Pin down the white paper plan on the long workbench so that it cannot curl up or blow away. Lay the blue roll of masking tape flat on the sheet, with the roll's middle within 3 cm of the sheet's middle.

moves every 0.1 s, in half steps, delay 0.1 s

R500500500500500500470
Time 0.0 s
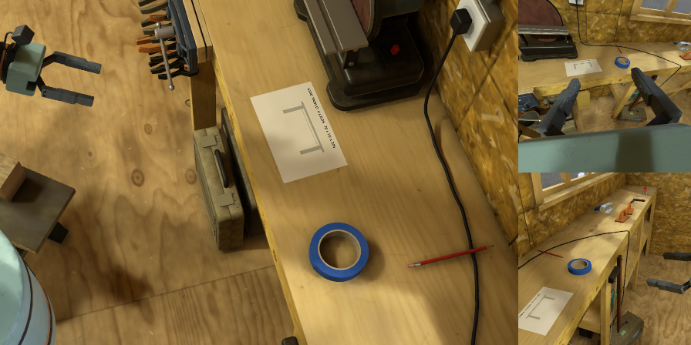C562 R443759431596528492501468405080e381656398

R512500494502500501500
R528502488502500504500
R554504477502498507500
R577508469505496511500
R595512461506496512500
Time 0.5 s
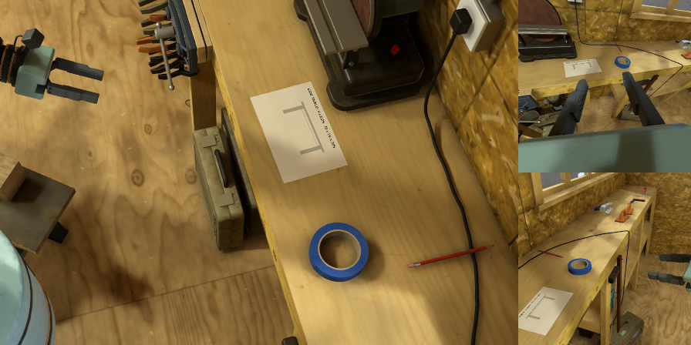C562 R448759429595530492502469405050e383656396

R611518452507496515500
R618524447508496516500
R620530447508496516500
R620534444510496517500
R618538443508494516500
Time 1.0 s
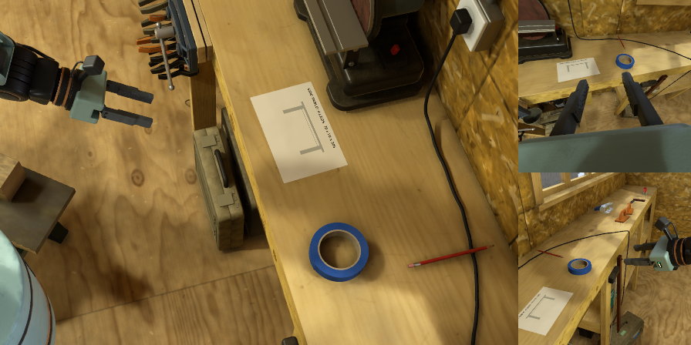C562 R471764420592539497507474404050e392654391

R617544444508494516500
R616548443508494516500
R614552445507496518500
R613556446509496519500
R613558446510496517500
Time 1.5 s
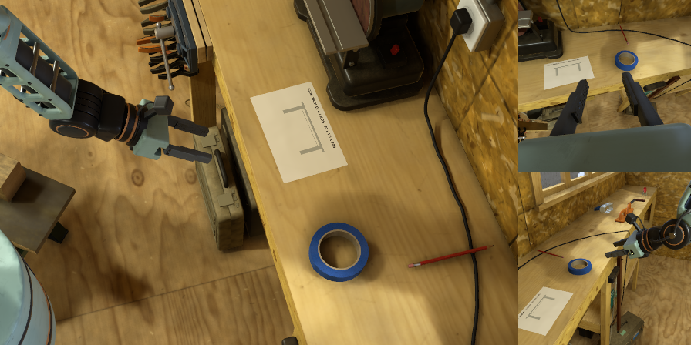C562 R495773409587550502513481403050e406657390

R612562448510494517500
R611566452508494516500
R610570454508494516500
R604570459508496516500e611550452
R594568467507496515500e611550425
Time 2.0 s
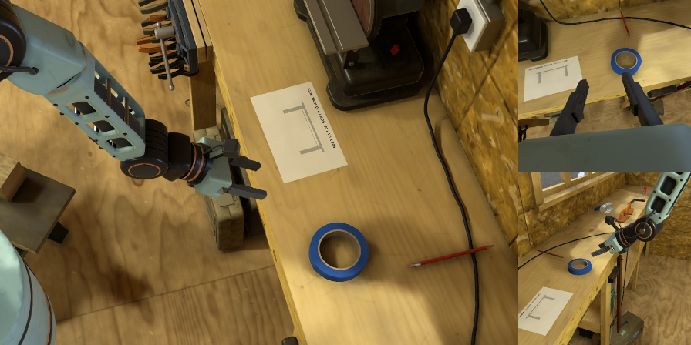C562 R518786399580559508518488402050e426665387

R586564471508496513500e607550405
R586568476508496513500e608558393
R593574481509496514500e605572393
R591576487509496514500e597578407
R584572494508496513500e583578424
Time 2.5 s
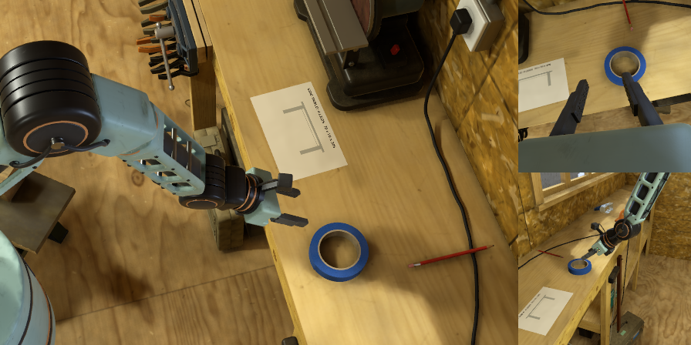C562 R536801394574567512521495402050e448676370

R566560501507496510500e565570441
R550548507505496506500e549558454
R530530507504498505500e530538470
Re515520483
R503504502
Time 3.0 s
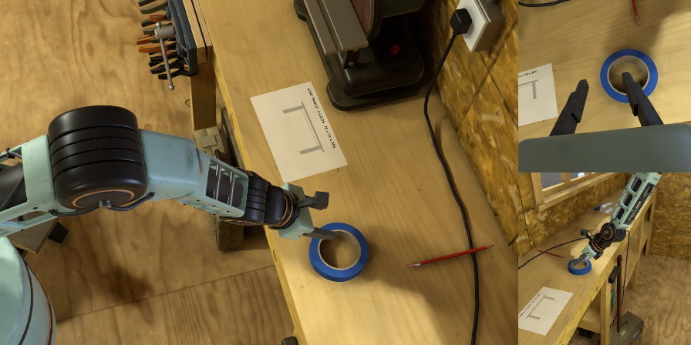C562 R548812394569571516523500403050e461689359

hold
hold
R506512505
R512528507e522532484
R519546509501498498500e534554470
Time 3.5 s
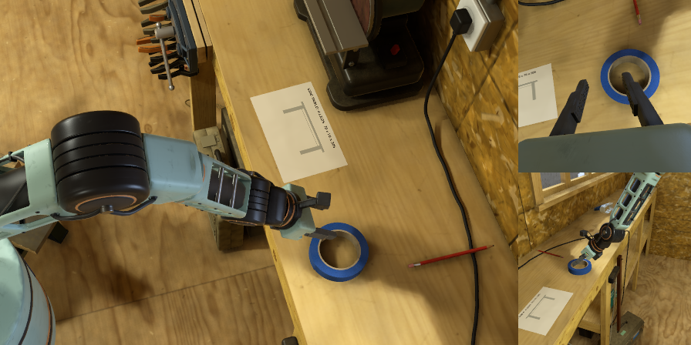C562 R548813394569571516523500403050e462691358

R524560508e542568459
R527560507e541572461
R524556508e535568466
R519544504e526556472
R515532503e518544479
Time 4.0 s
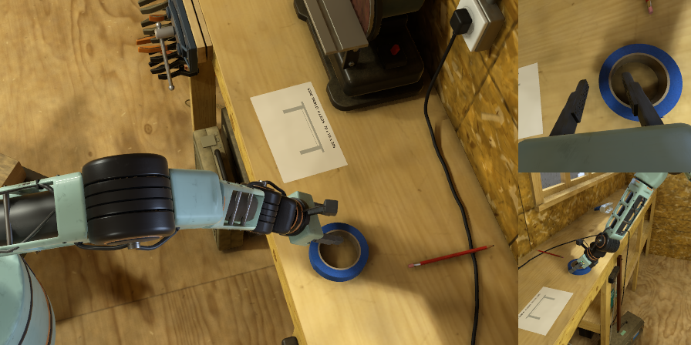C562 R553824396569571517524500403050e469703352

R509518501e511526485
hold
hold
R498500499500500500460
R498500499500500500460
R498500499500500500460
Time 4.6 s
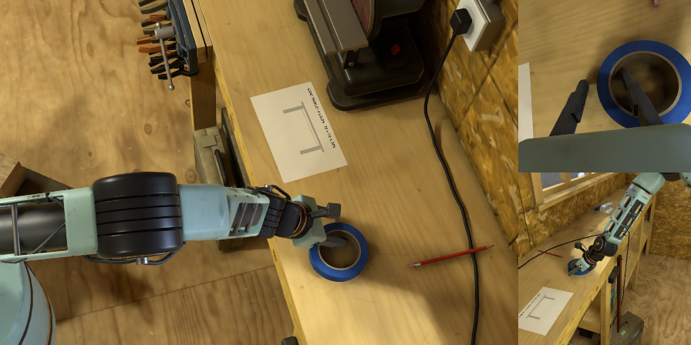C562 R555828396569570517524500403050e472708349

hold
hold
R500498500500500500462
hold
hold
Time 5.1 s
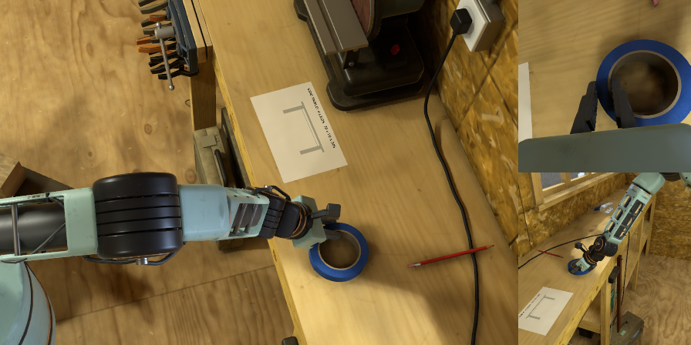C562 R555828396569571517524500403018e472709349

R500498500
R499498502
hold
hold
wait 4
R499478502
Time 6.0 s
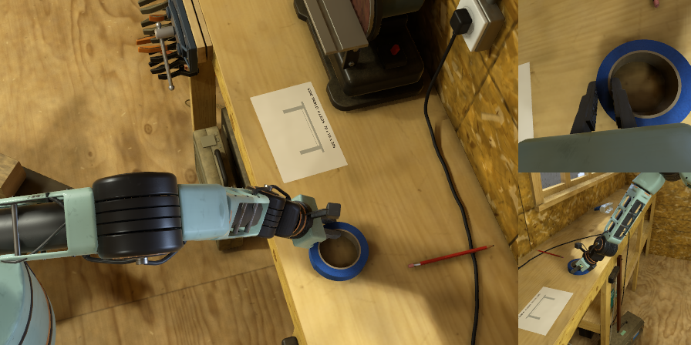C562 R555828396569571517524500403018e472708349

R496458509500498500500
R490436527500492500500
R481424550500488500500
R474426580498484499500
R467430602498482499500
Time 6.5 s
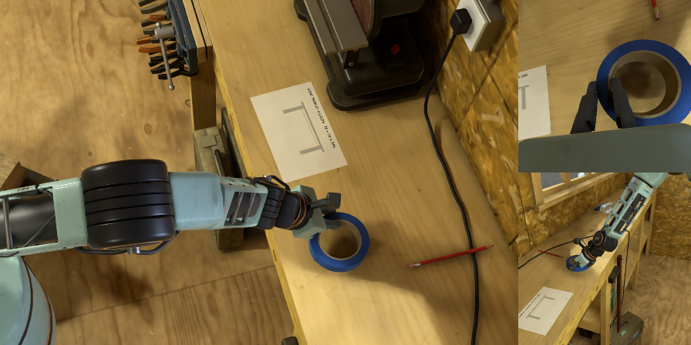C562 R554820400568570520527501404018e469702351

R460446619499480502500
R457456627500480500500
R456470631500480500500
R454478635500480500500
R455488636500478500500
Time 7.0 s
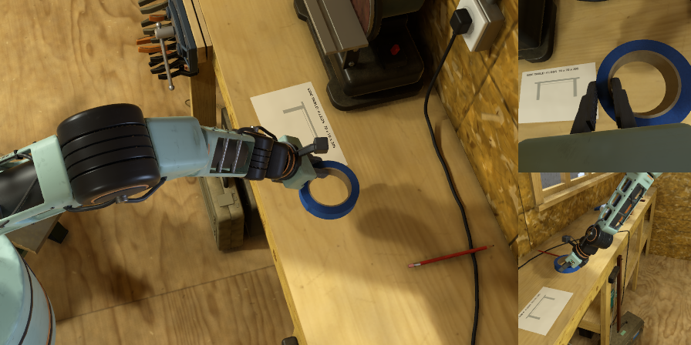C562 R546809423565571528540500408018e463693364

R454496635500478500500
R455508633500478500500
R455518630500480500500
R460530617498482499500
R465538598500486500500
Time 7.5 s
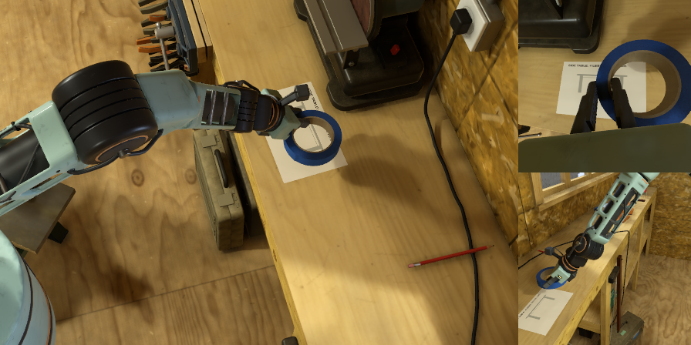C562 R537809450560571537553500415018e461695380

R475542568500490500500
R485542541
R492530521
R497514508
hold
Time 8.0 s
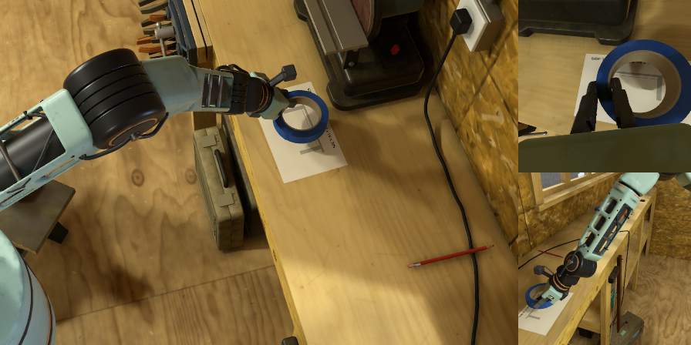C562 R532817464557571541559500419018e462703388

hold
hold
hold
R498512499
R500526497
R501542498
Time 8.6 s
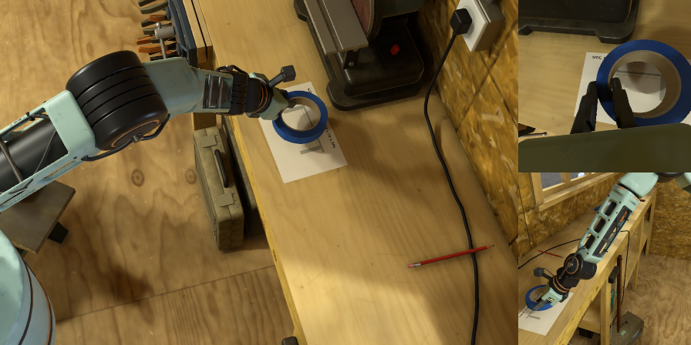C562 R532818465557571541559500419018e462704388

R501546498
R501542498
R500532497
R498520499
R498512499500500500510
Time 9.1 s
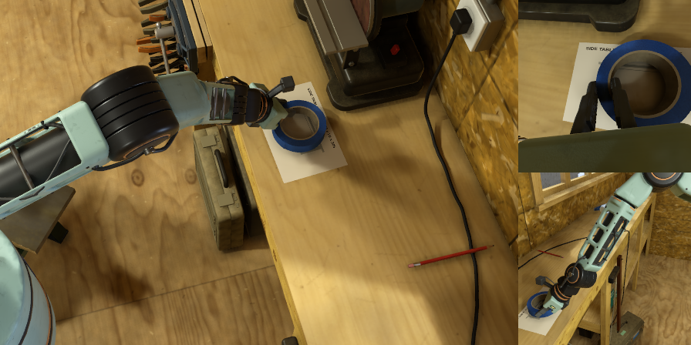C562 R532827464557571541559500419018e466711388

R499504502500500500505
R500500500
hold
hold
hold
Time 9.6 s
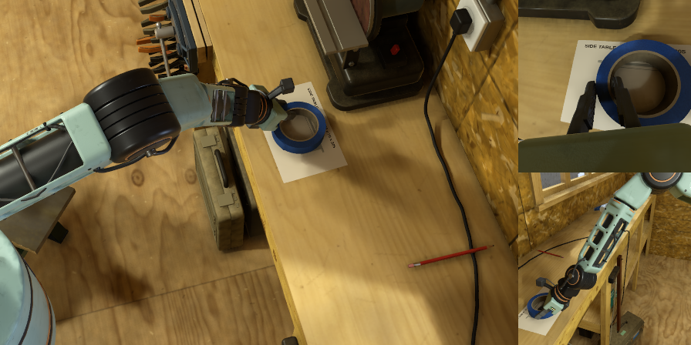C562 R532828465557571541559500419024e466712388

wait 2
R497488498500500500513
R492476494
R484454488
R474438481500500500540
R463418473500500500540
R450408463500500500540
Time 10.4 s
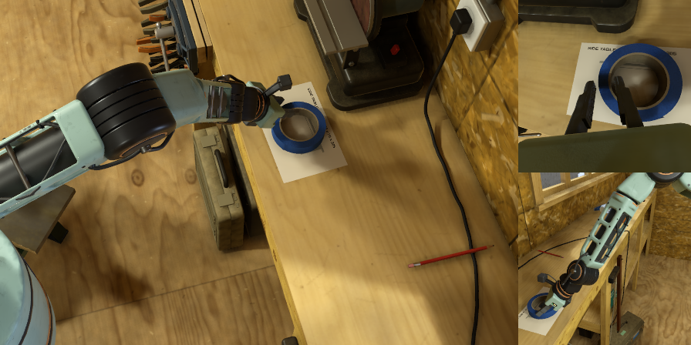C562 R530822463557571541559500419035e465706386

R440406456500500500520
R435412453
R440428456
R448446462
R466468475
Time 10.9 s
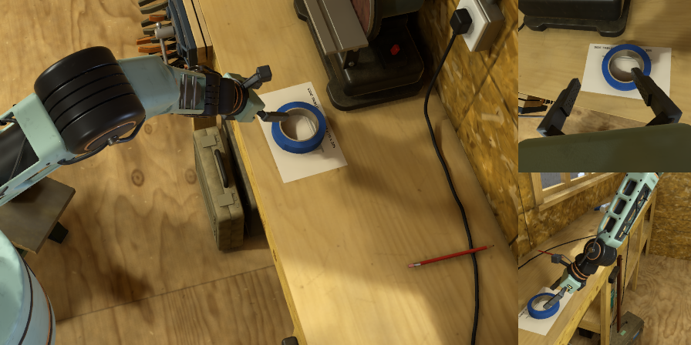C562 R519804455557571542559500419080e456688378

R482484487
hold
hold
hold
hold
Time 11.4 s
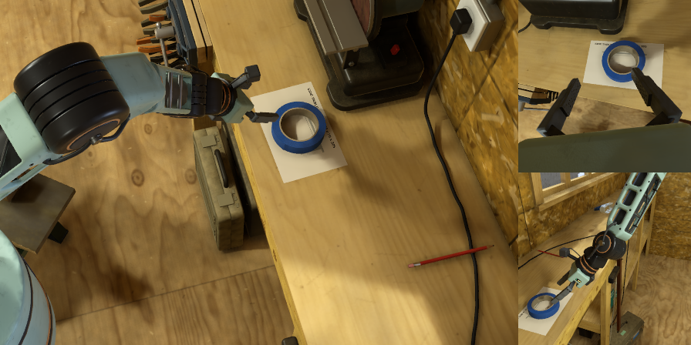C562 R515800452557571542559500419080e453683376

hold
hold
hold
hold
hold
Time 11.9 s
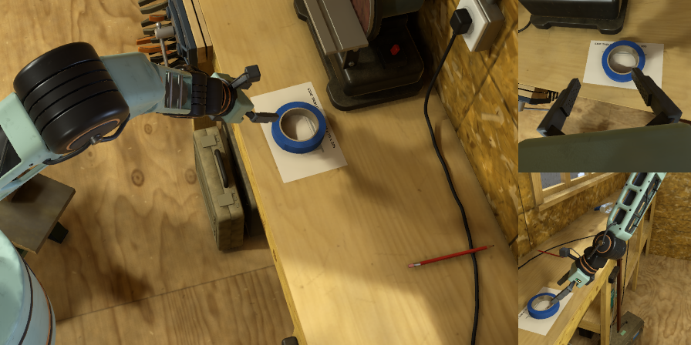C562 R515800452557571542559500419080e453683376

hold
hold
hold
hold
hold
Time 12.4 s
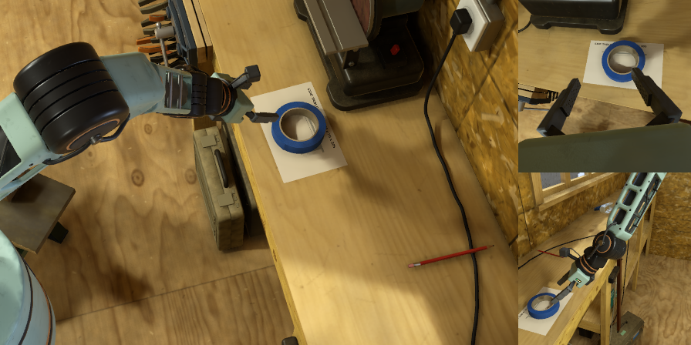C562 R515800452557571542559500419080e453683376

done
